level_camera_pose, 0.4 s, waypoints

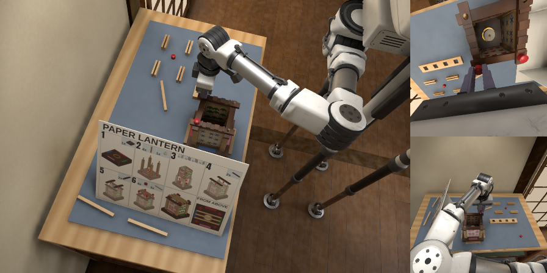R 80 840 564, -1 100 1, -22 1 -98, 17. Base. Camera 1852, 9 90 43, 100 -10 0
R520710391499600501478501402017 B500500500

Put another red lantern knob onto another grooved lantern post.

R520711391499600500477500403000
